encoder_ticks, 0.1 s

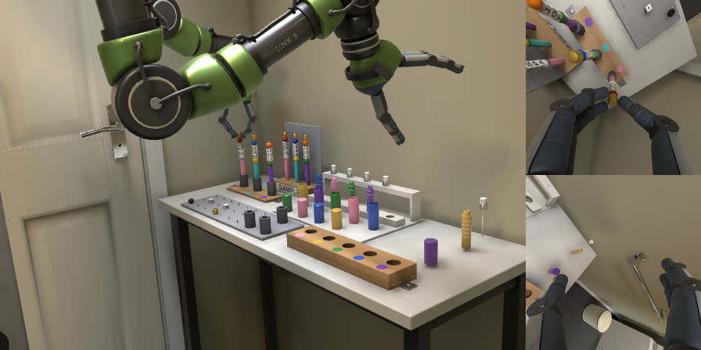R joints 16 2 118 9 -104 13, 579 -348 300, 78 -24 -58, 47 -39 79, 126, tips 0 -75 146, 12 74 147, -12 74 147. L joints 9 47 33 -31 -106 -51, 652 365 168, 0 0 -100, -76 65 0, 13, tips 0 15 145, 12 -15 147, -12 -14 146. Torso joints 779. Base. Camera -174 -952 416, 55 80 -24, 81 -58 -7
2232,2072,3388,2150,867,2200,126,0,-75,146,12,74,147,-12,74,147,2149,2578,2426,1698,846,1467,13,0,15,145,12,-15,147,-12,-14,146,779,0,0,2048

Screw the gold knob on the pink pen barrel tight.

2232,2072,3387,2150,867,2200,126,0,-75,146,12,74,147,-12,74,147,2150,2580,2421,1698,849,1466,13,0,15,145,12,-14,147,-12,-14,146,779,0,0,2048
